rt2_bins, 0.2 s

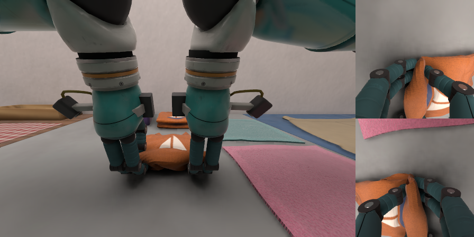R 386 -38 19, 29 0 -96, -96 1 -29, 4, tips 0 -16 146, 12 5 147, -12 6 147. L 384 75 19, 30 -1 -95, 95 -1 30, 8, tips 0 20 146, 12 -4 148, -12 -6 148. Base. Head 0 14. Camera 188 0 153, 97 0 -25, 0 -100 0

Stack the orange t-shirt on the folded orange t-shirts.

0 128 128 128 128 128 128 255 128 139 121 128 120 123 128 120 122 128 128 128 128 128 128 255 128 114 120 128 139 122 128 138 122 128 128 128 128 128
